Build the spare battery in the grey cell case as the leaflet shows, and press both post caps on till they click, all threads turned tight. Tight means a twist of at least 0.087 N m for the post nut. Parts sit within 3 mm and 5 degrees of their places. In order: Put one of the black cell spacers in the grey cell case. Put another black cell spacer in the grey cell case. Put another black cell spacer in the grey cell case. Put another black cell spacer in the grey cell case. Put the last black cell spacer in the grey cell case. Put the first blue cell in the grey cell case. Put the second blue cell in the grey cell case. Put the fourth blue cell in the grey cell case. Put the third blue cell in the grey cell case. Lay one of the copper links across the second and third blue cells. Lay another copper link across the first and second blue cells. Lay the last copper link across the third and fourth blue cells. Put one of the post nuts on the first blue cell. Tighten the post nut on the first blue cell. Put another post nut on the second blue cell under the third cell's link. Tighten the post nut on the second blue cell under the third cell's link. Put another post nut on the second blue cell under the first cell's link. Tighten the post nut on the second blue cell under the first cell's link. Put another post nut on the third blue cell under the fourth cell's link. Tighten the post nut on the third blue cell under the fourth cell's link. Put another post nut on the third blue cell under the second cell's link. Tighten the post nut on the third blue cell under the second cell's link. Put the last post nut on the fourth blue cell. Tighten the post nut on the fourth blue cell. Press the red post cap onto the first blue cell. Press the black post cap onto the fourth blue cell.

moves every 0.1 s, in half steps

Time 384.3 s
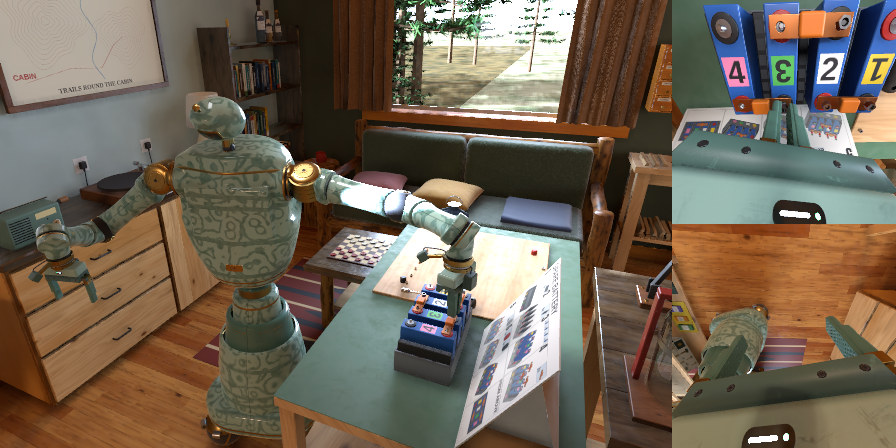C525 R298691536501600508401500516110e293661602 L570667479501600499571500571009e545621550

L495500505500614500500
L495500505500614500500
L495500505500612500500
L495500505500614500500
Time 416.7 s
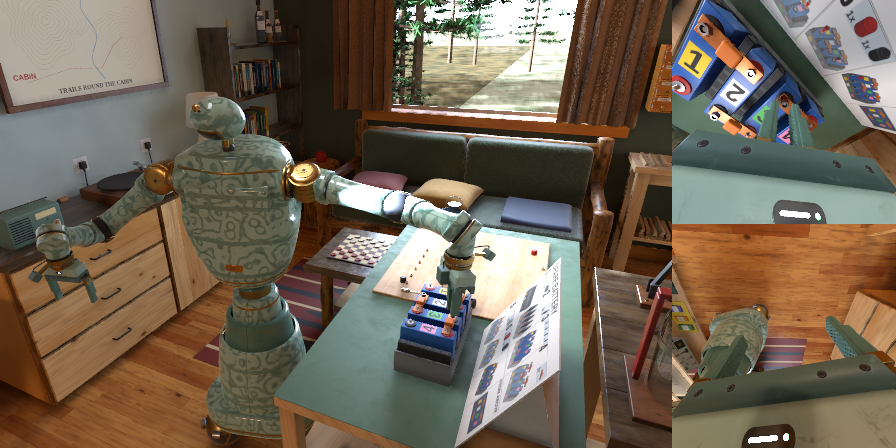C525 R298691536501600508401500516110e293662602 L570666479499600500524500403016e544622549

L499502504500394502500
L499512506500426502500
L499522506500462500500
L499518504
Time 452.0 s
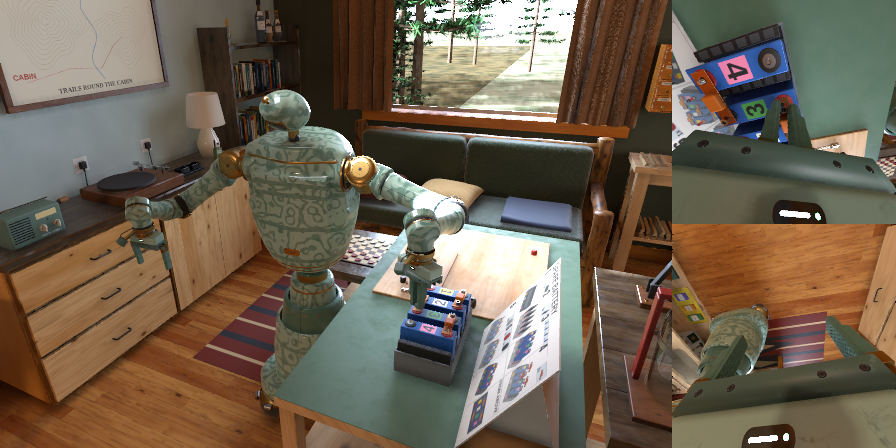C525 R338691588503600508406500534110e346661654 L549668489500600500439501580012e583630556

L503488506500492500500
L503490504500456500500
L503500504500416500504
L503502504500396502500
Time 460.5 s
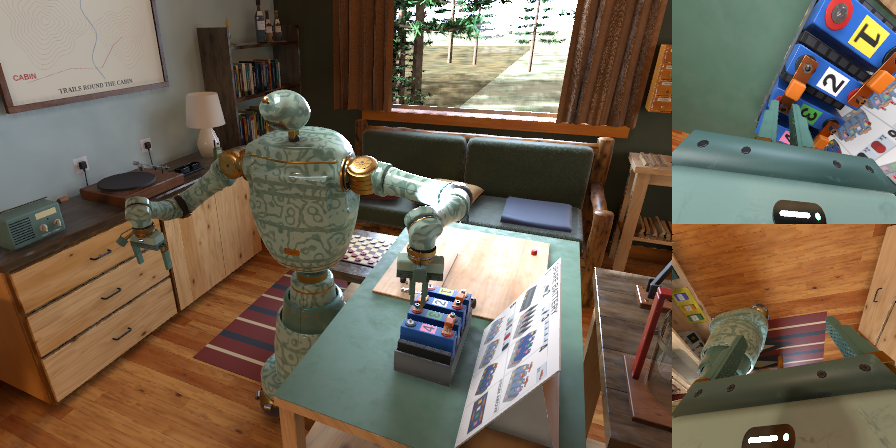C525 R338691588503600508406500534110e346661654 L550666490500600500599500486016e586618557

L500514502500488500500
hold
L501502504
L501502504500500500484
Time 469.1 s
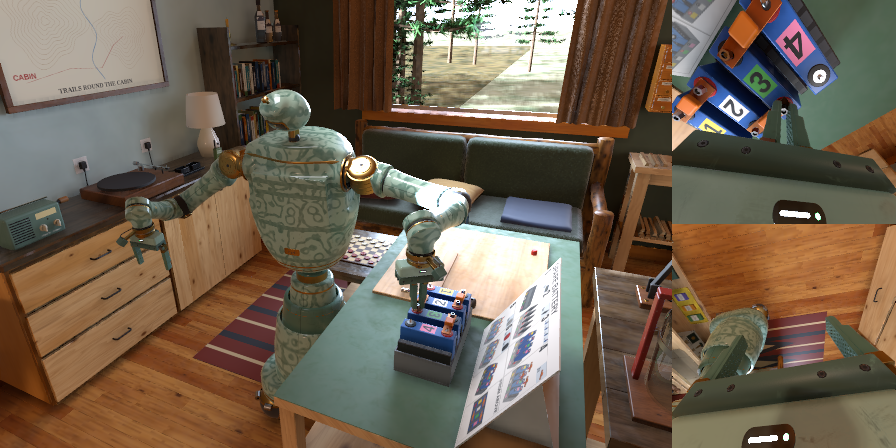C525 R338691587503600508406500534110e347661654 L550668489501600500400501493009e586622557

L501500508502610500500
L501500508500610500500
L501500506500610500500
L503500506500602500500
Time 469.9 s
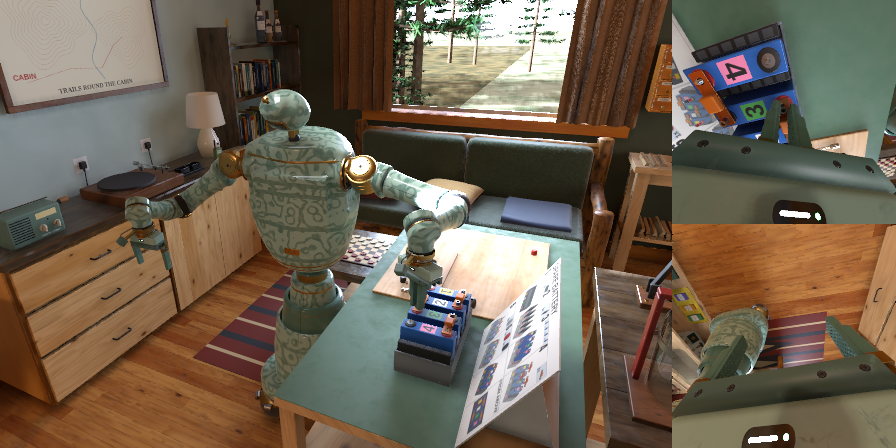C525 R338691588503600508406500534110e347661654 L549668489500600499440501580012e585625557

hold
hold
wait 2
L501492504
L501482504500492500500
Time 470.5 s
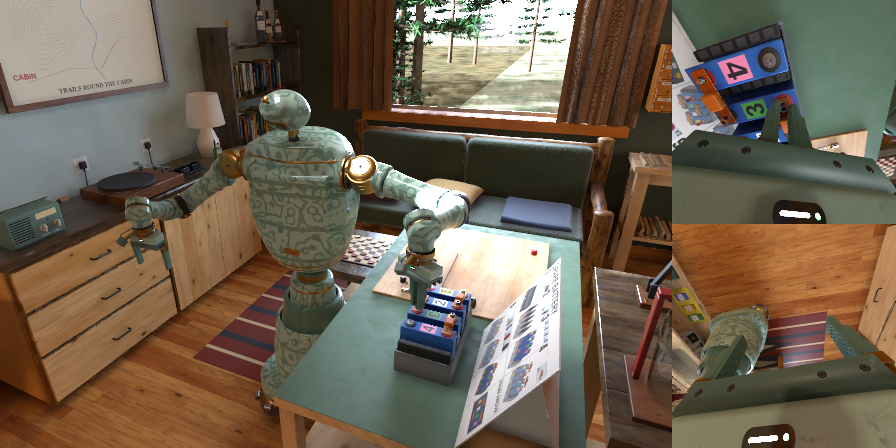C525 R338691587503600508406500534110e347661654 L549667489500600499439501579012e585624557

L501486504500456500500
L503496504500416500504
L503502504500396500500
L501502504500394500500
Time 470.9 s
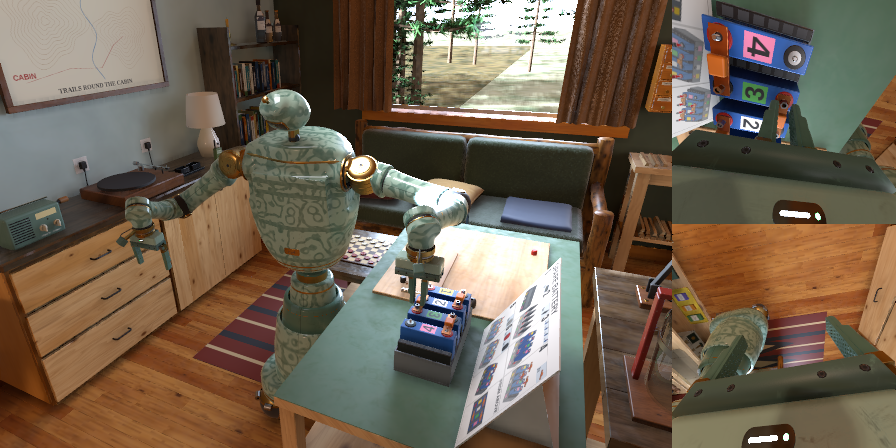C525 R338691588503600508406500534110e347661654 L550666489501600500405501532016e585623556

L501502504500392502500
L501502504498392502500
L501502504500392500500
L501502504500392500500
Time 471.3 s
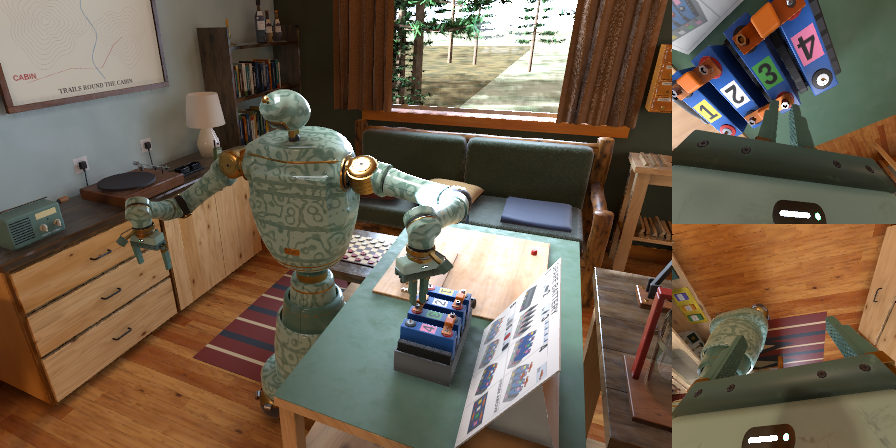C525 R338691588503600508406500534110e347661654 L549666490501600501410501455016e586621556

L502502502500392500500
L502502502500392500500
L501502504500392500500
L501502504500392500500
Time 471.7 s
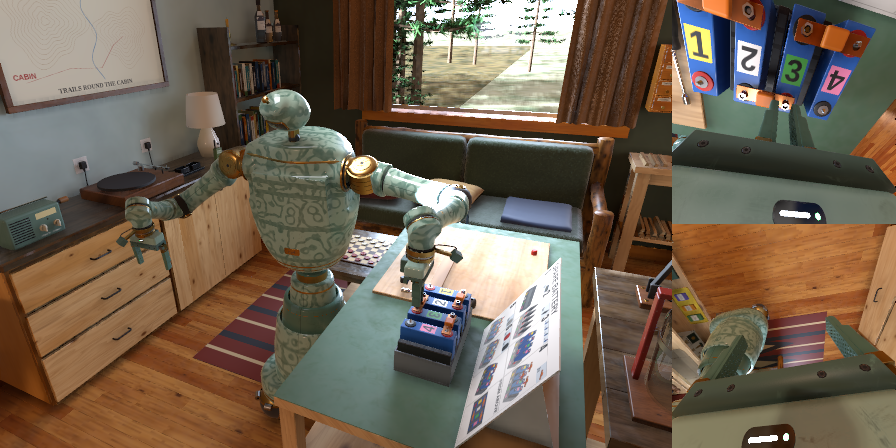C525 R338691588503600508406500534110e347661654 L550666490501600501468501405016e586620556

L501502504500394500500
L502500502500392500500
L501500504500390500500
L501502504498392500500
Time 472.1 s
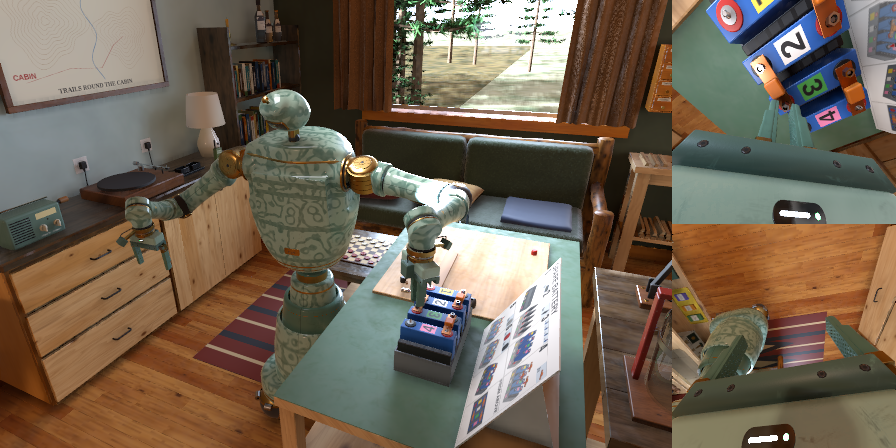C525 R338691588503600508406500534110e347661654 L549666490500600501545501411016e586619556

L502502502498394500500
L500502502500394502500
L499502504500392502500
L501502504500398500500
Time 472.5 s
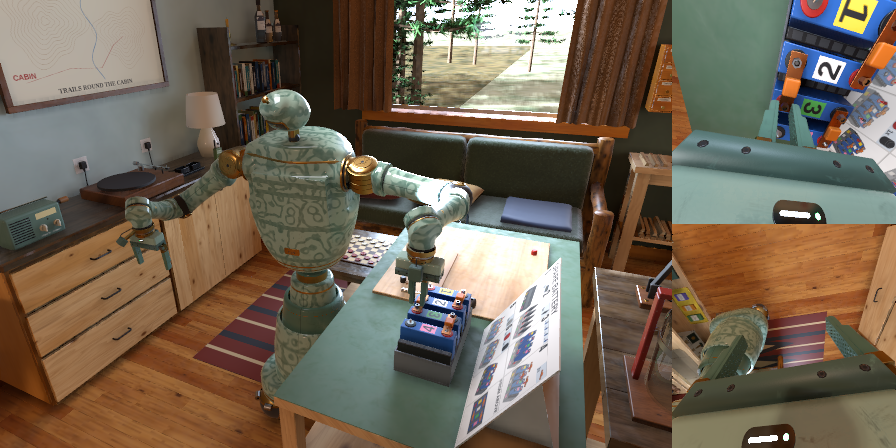C525 R338691588503600508406500534110e347661654 L549666490500600500595500468016e586618557

L501510504500428500500
L502518502500464500500
L502516502
hold
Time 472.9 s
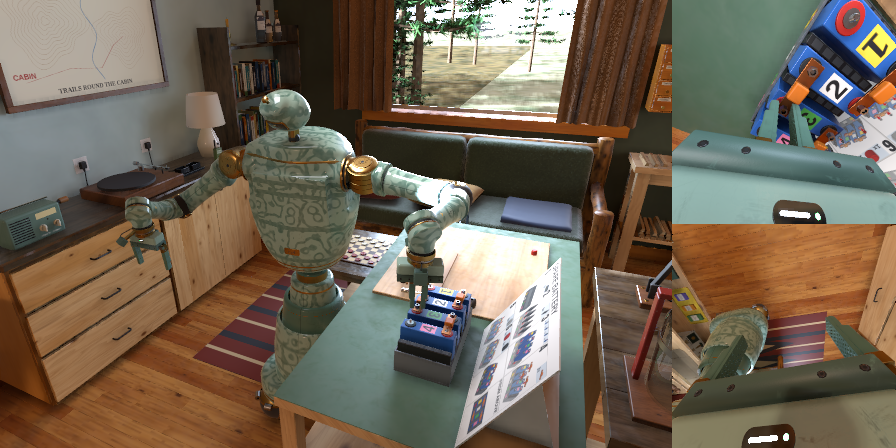C525 R338691588503600508406500534110e347661654 L550668489500600500600500492016e586618557

L499502504500500502500
L501502504500500502484
hold
hold
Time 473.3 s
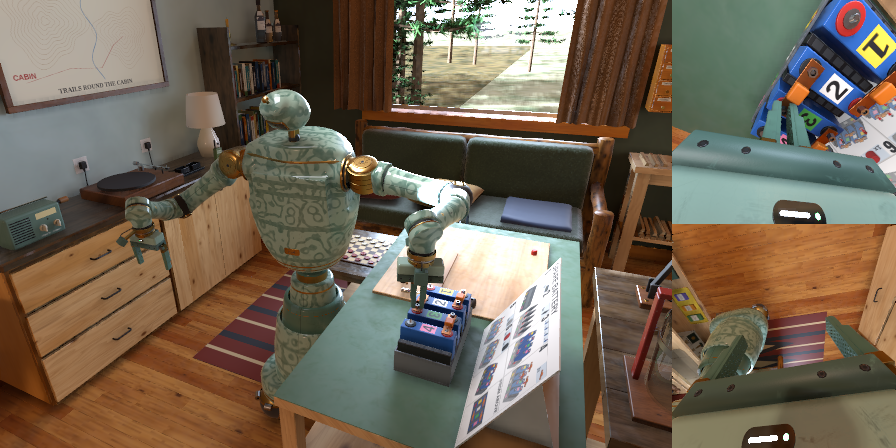C525 R338691588503600508406500534110e347661654 L550668490499600500600501492009e586618557

hold
L500502502500506500500
L500502502500544500500
L499502504500584500500
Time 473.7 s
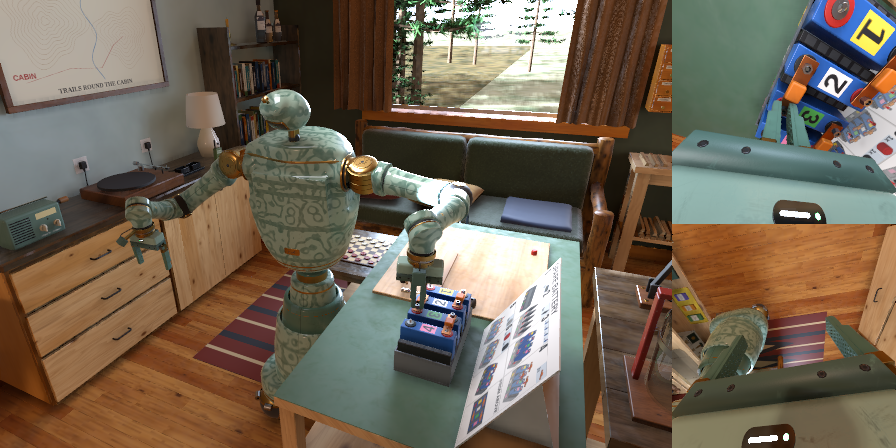C525 R338691588503600508406500534110e347661654 L550668489500600501596501471009e586618557

L499502504498604500500
L499502504500608500500
L499502504500610500500
L498502504500610500500
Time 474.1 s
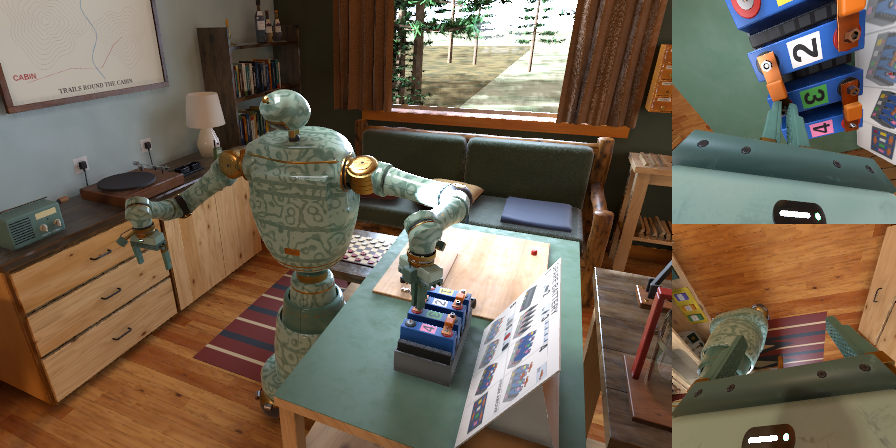C525 R338691587503600508406500534110e347661654 L550668489500600500548500412009e586619557

L497502506500610502500
L497502506500610502500
L497502508500610502500
L497502508500610500500
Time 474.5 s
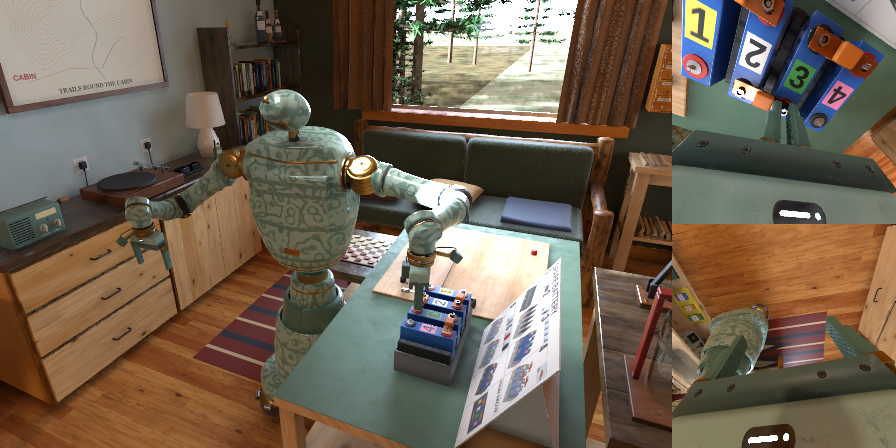C525 R338691587503600508406500534110e347661654 L550668489500600500471500404009e586620557

L497502508502610500500
L497502508502612500500e479512473
L497502508502610500500e481516477
L499502510500610500500
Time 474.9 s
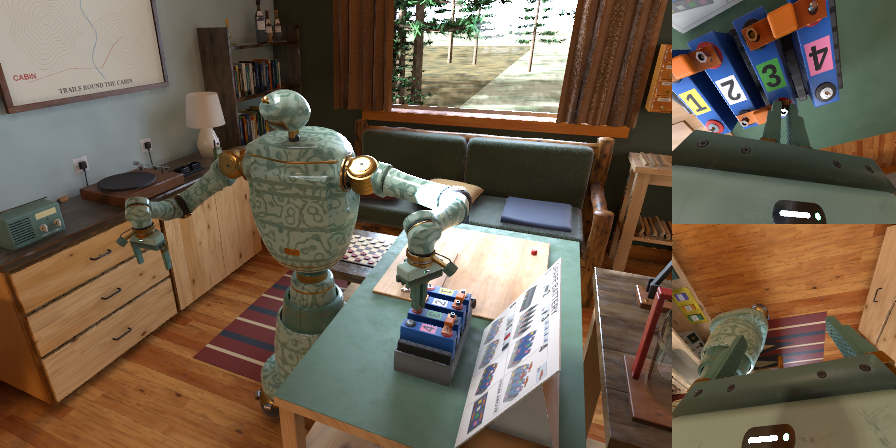C525 R338691587503600508406500534110e347661654 L550668489501600500411501454009e586621557

L499502510502610500500
L499502510502610500500
L499502508502608500500
L501502508502610500500
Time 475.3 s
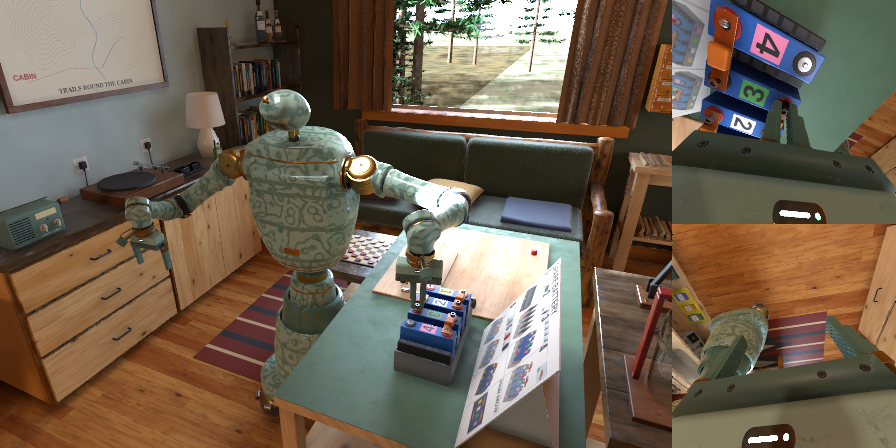C525 R338691587503600508406500534110e347661654 L549668489501600499405501532009e586622557

L501502508502610500500
L503502508500602500500
L503502506500566500500
L503502506500526500510
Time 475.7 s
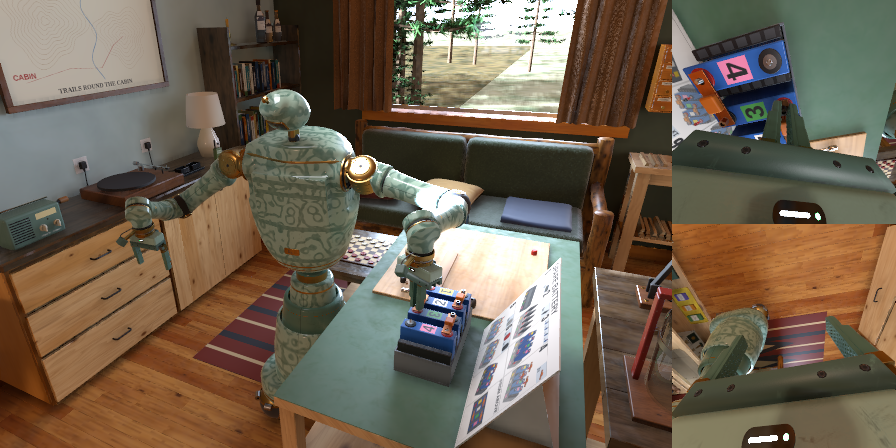C525 R338691588503600508406500534110e347661654 L549669489500600499439501579009e585624557

L503502506502504500503
hold
hold
hold
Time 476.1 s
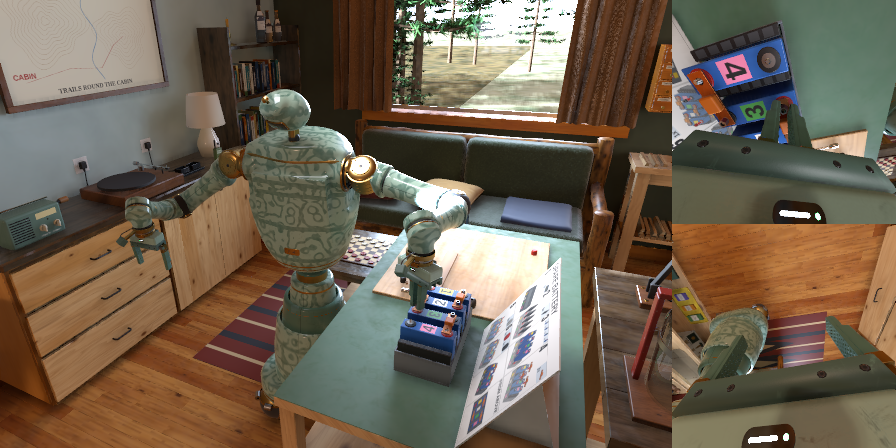C525 R338691588503600508406500534110e347661654 L549669489500600500439500579012e585624557

hold
hold
L503490504498500500500
L503480504498494500500
L503484504500456500500
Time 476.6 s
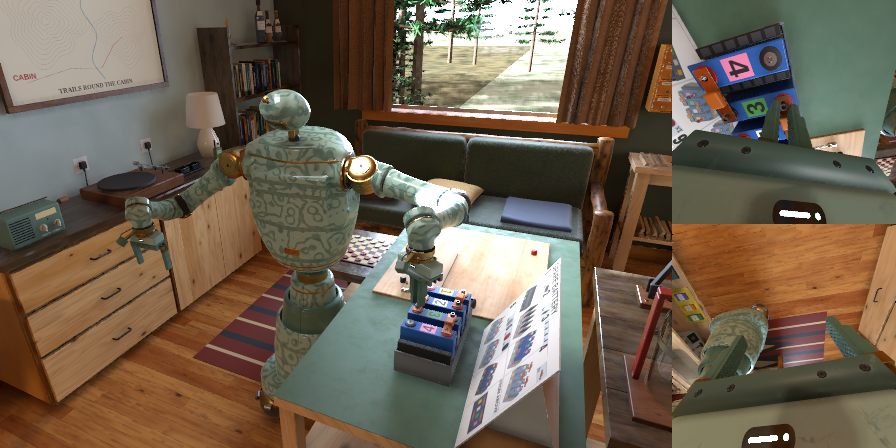C525 R338691588503600508406500534110e347661654 L550666490500600499436501576012e585623557

L501496504500416500504
L502502502500396500500
L501502504500392502500
L501502504500392502500
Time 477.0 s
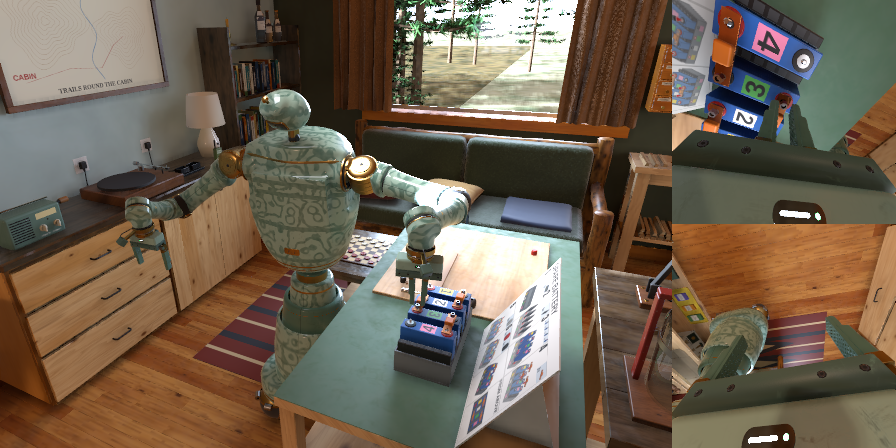C525 R338691588503600508406500534110e347661654 L549666490500600500401500512016e585622556

L501502504500392500500
L501502504500394500500
L501502504498392500500
L501500504498390500500
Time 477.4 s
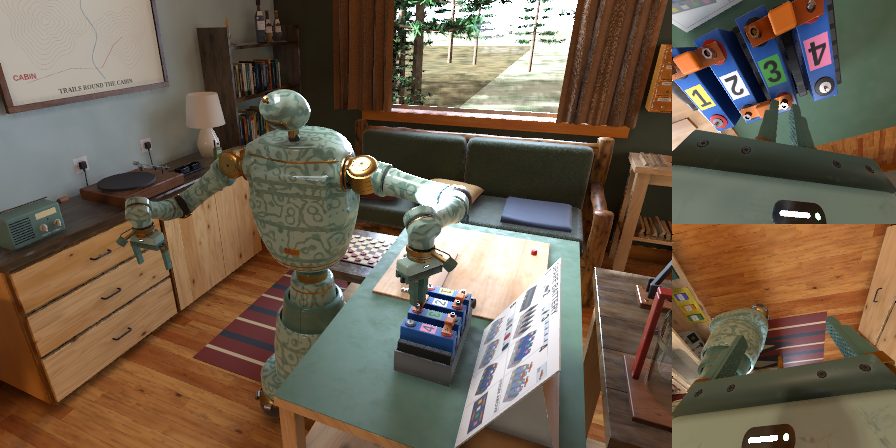C525 R338691588503600508406500534110e347661654 L549666490501600500421501439016e586620557

L502500502500392500500
L502502502500392500500
L501504504500392500500
L501502504500392502500
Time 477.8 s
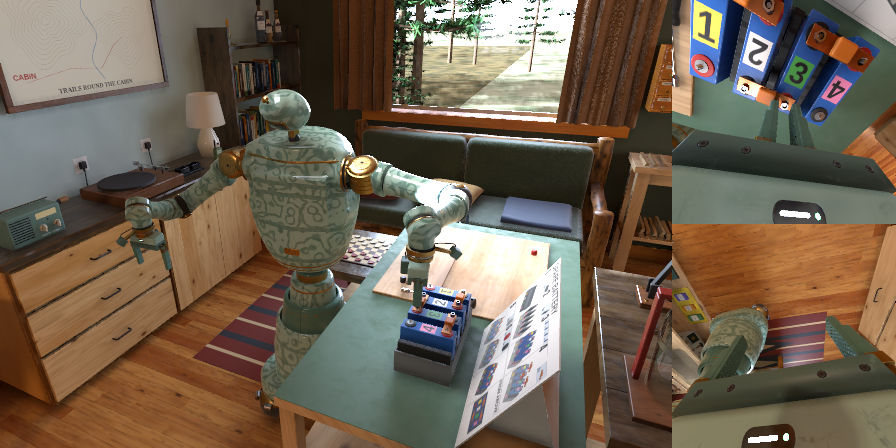C525 R338691588503600508406500534110e347661654 L550666490500600501487501401016e586619557

L501502504500392502500
L502500502500392500500
L500502502500390500500
L499502504500392500500
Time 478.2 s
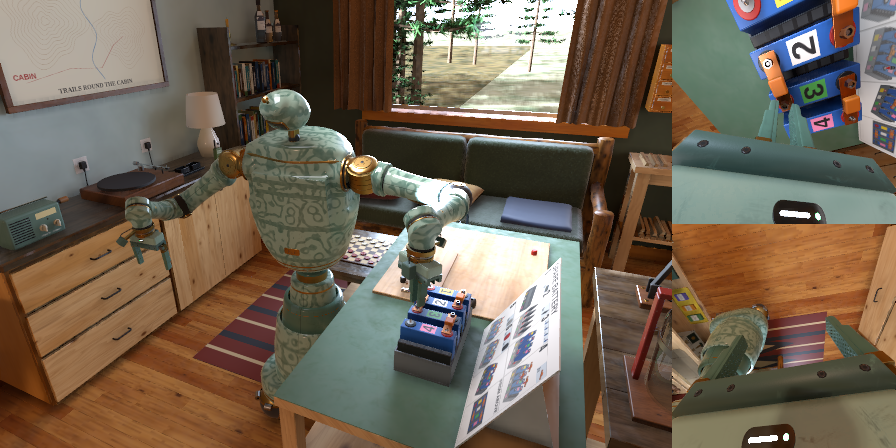C525 R338691588503600508406500534110e347661654 L549666489500600500561500421016e586618557

L501502504500392500500
L501500504500392502500
L502502502500398502500
L502512502500430500500
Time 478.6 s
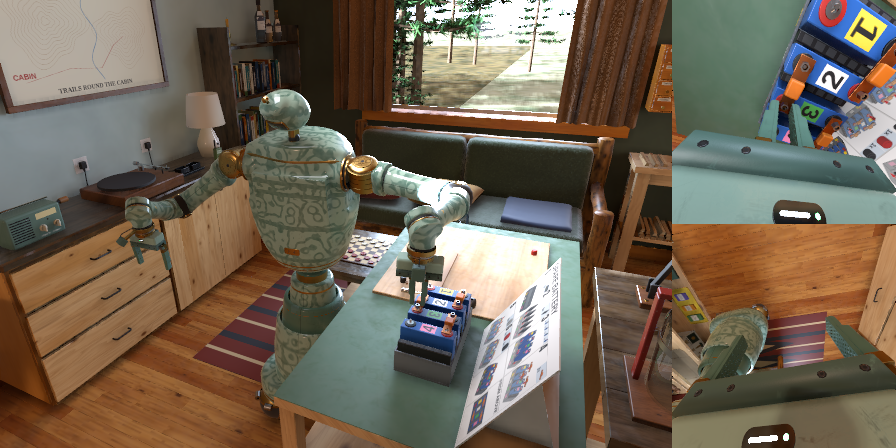C525 R338691588503600508406500534110e347661654 L550666489499600500598501483016e586617557

L502520502500464500500
L501516504500488500500
L501508504
hold
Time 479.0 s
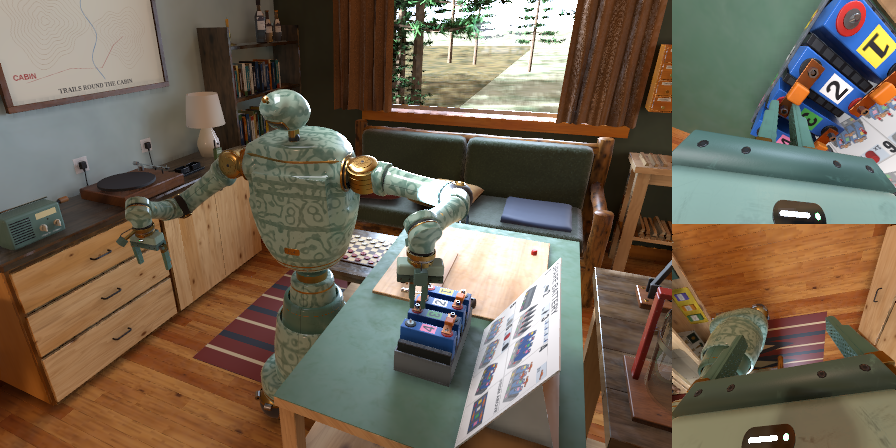C525 R338691588503600508406500534110e347661654 L550668490500600500600500492016e586618557

L500502502500500500484
hold
L499500504
hold
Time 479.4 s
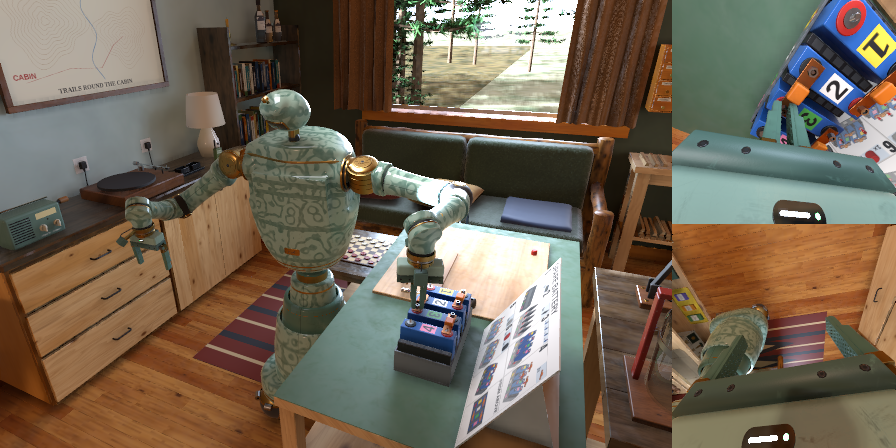C525 R338691587503600508406500534110e347661654 L550668489500600500600500492009e586618557

L499500504500508502500
L499500504500544502500
L499500504500584500500
L499500504498604500500
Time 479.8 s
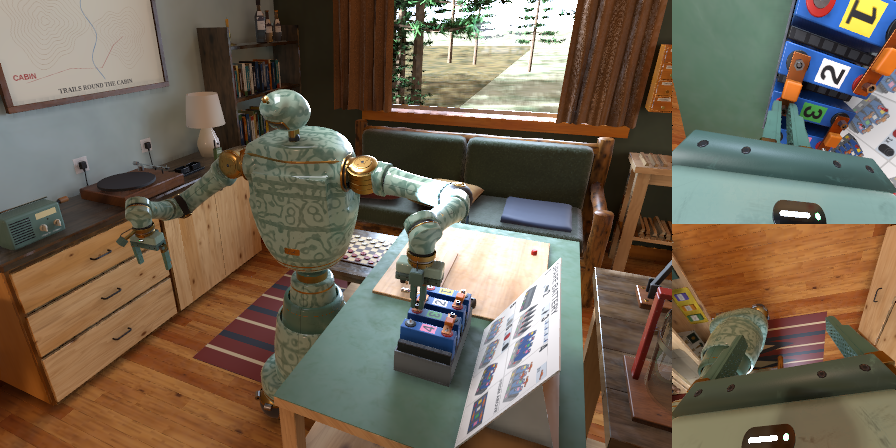C525 R338691587503600508406500534110e347661654 L550669489500600501589500454009e586618557

L499500504500610500500
L499500504500612500500
L499500506500610502500e483512478
L499500506500610502500
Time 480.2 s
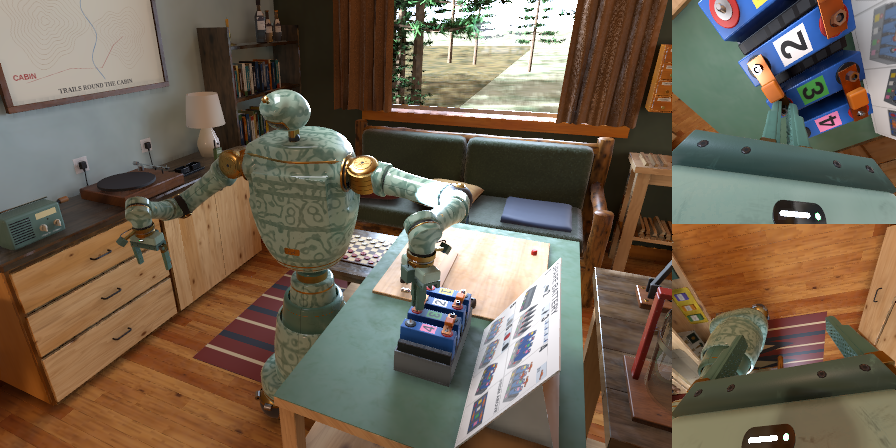C525 R338691587503600508406500534110e347661654 L550669489500600501529501404009e586619557

L499500506500610500500
L499500508500610500500
L499500508500610500500
L499500508500612500500
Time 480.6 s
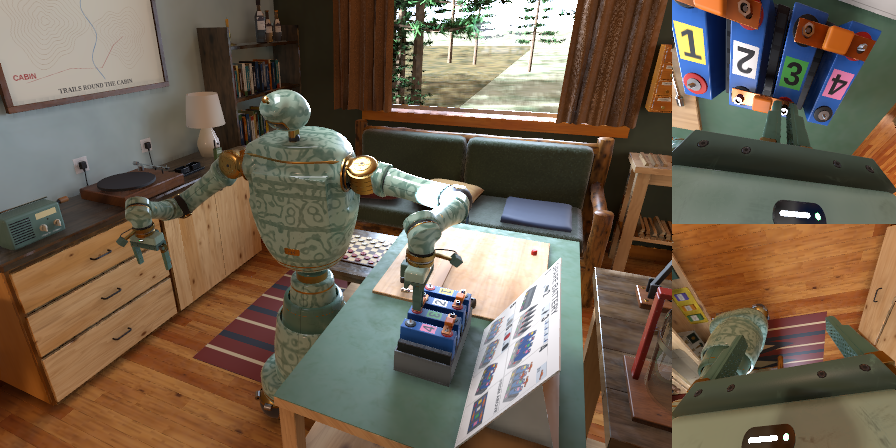C525 R338691587503600508406500534110e347661654 L550669489501600500453500412009e586620557

L499500506502610500500
L499500506502612500500
L499500508500610500500
L501500508500612500500
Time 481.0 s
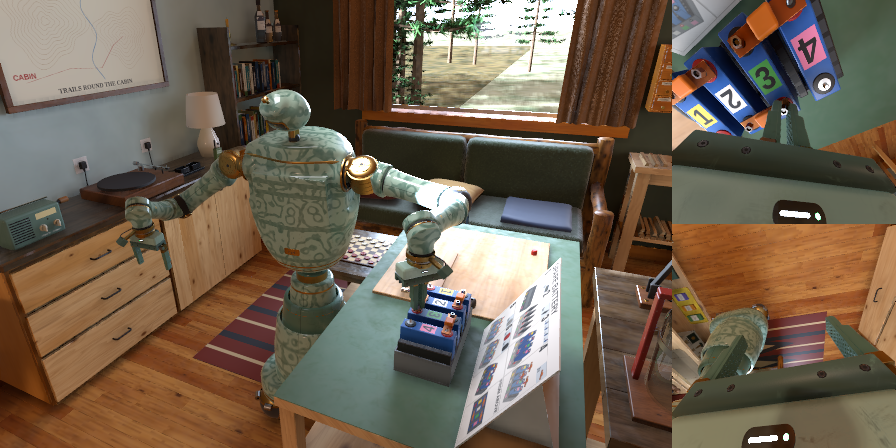C525 R338691587503600508406500534110e347661654 L550669489501600499404501473009e586621557

L501500508502610500500e481512475
L501500506502610500500e481516477
L501500506500608500500
L501500506500610500500
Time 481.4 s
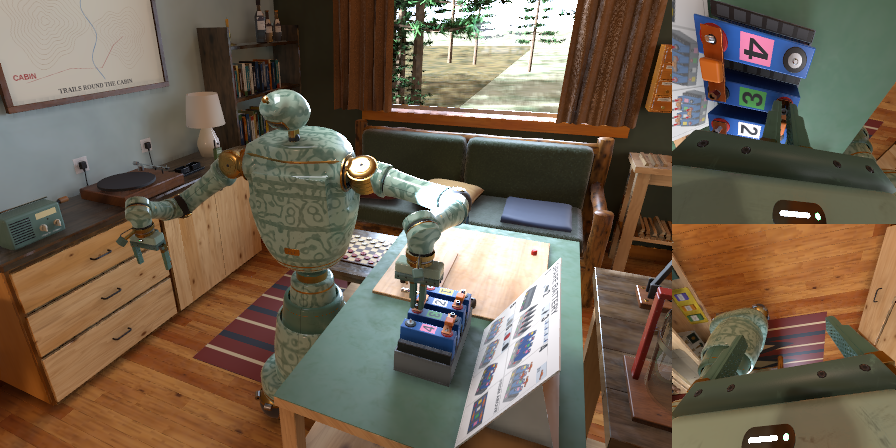C525 R338691587503600508406500534110e347661654 L549669489501600499413501549009e586622557

L501500506500602500500
L501500506500568500500
L503500506500524500510
L503500506500504500503
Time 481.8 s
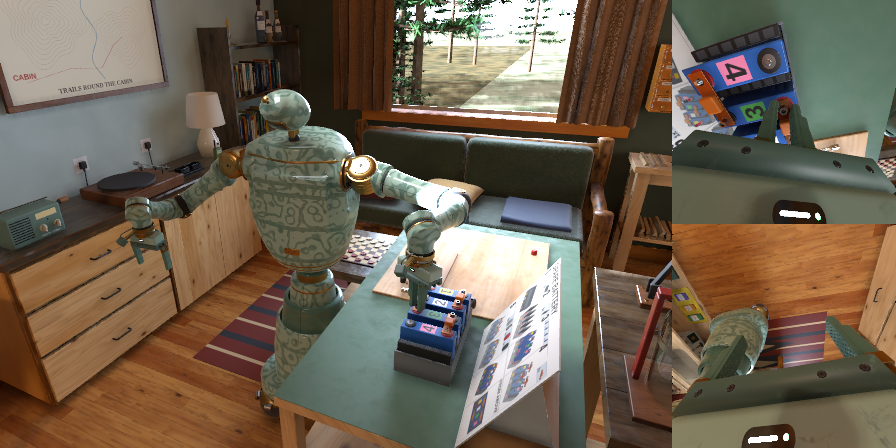C525 R338691587503600508406500534110e347661654 L549669489500600499439501579019e586623557

hold
hold
hold
hold
L501490504
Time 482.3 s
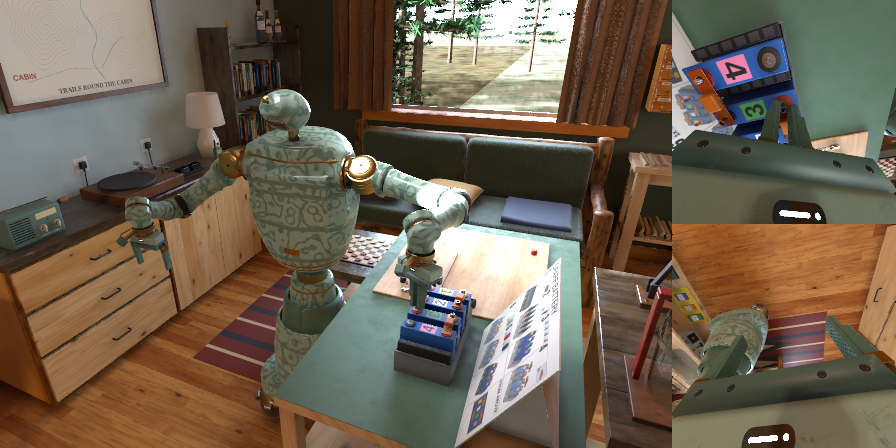C525 R338691588503600508406500534110e347661654 L550668489501600499439501579012e586623557

L501480504500494500500
L501484504500458500500
L501496504500418502503
L502500502500396502500
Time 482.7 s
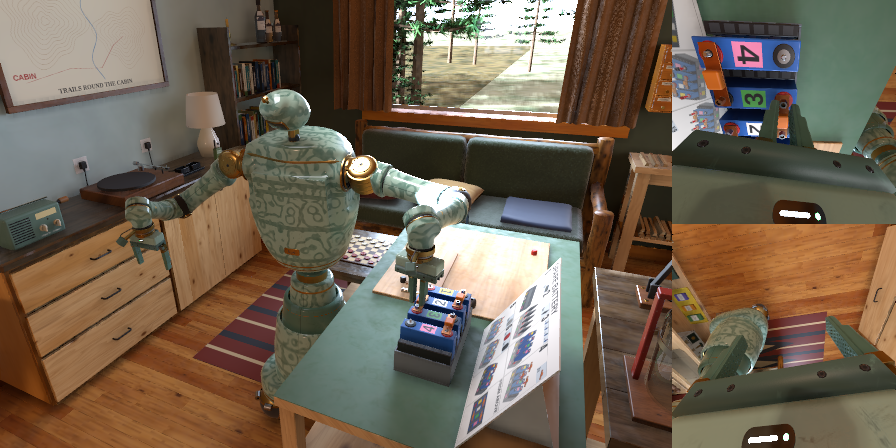C525 R338691588503600508406500534110e347661654 L549666489500600500413500550015e586621557

L502502502500394500500
L501502504500394500500
L501502504500394500500
L501502504500394500500
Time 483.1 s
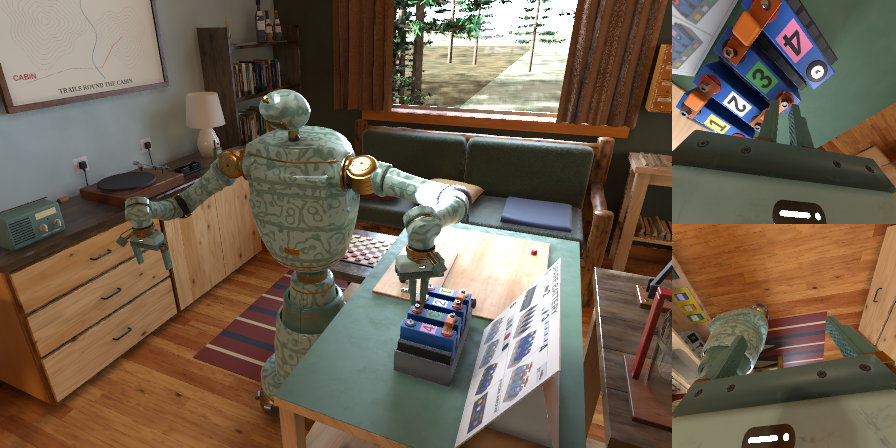C525 R338691588503600508406500534110e347661654 L550665489501600500403501475015e586620556

L501502504500394500500
L501502504500394500500
L501502504500394500500
L502500502498394500500
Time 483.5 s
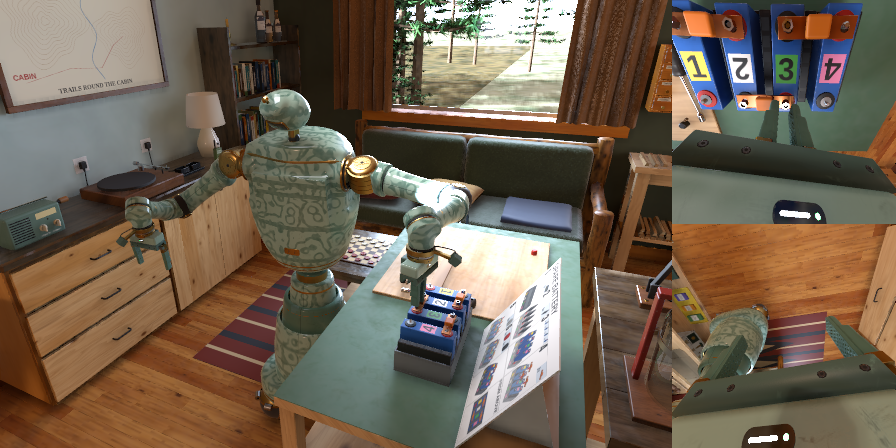C525 R338691588503600508406500534110e347661654 L550666490501600501447501415015e586619556

L502502502498394500500
L501502504500394502500
L499502504500394502500
L499500504500394500500
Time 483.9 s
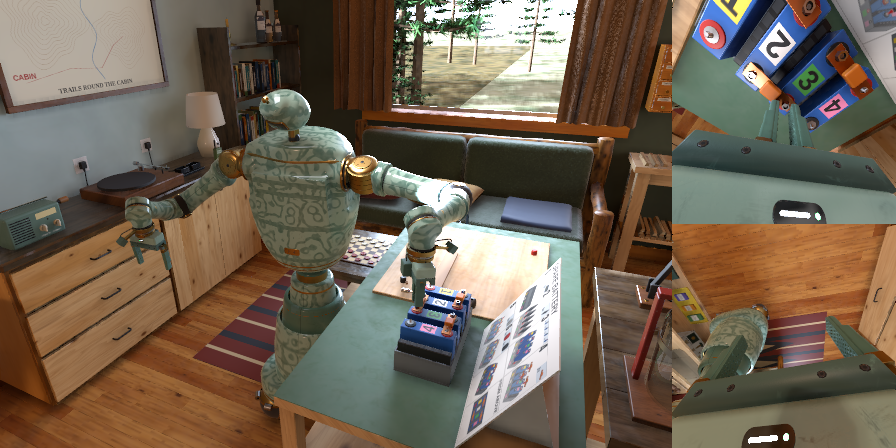C525 R338691588503600508406500534110e347661654 L549666490500600500521500402015e586618557

L501502504500400500500
L502512502500430500500
L502522502500464500500
L501518504
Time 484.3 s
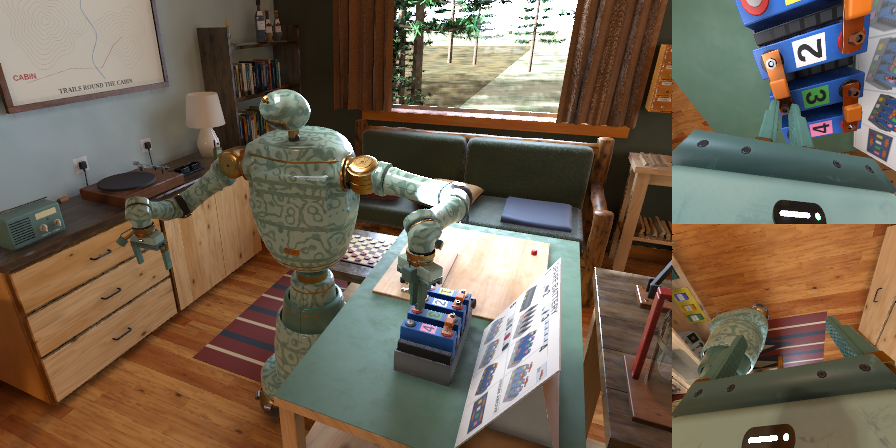C525 R338691588503600508406500534110e347661654 L549668489500600501561500420015e586618557

L501508504
L501502504500500502500
L502502502500500502485
L502500502
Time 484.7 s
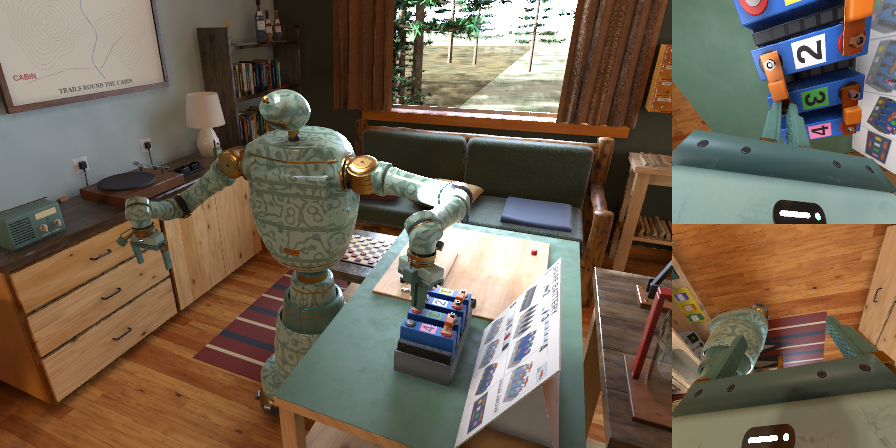C525 R338691587503600508406500534110e347661654 L550669489499600500561501421009e586618557

L497500506500500500500
hold
L499500506500508500500
L499500506500544500500
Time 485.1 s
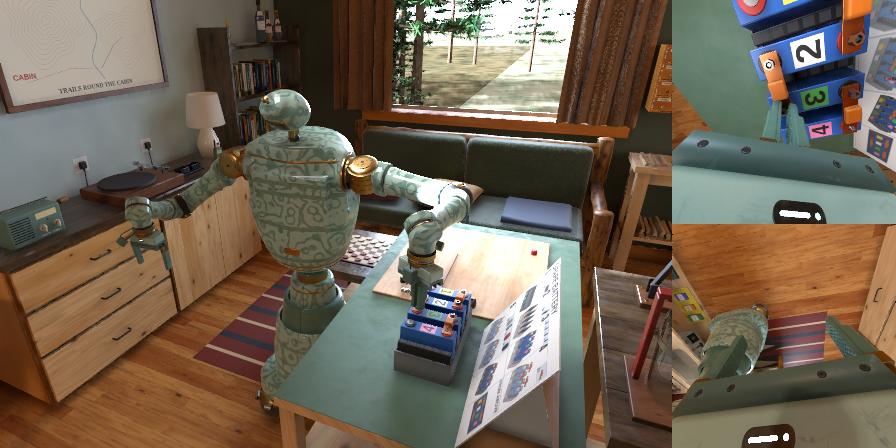C525 R338691587503600508406500534110e347661654 L550669489500600500557500418009e586618557

L499500506500584500500
L497500506500604500500
L497500506500610500500
L499500508500610500500
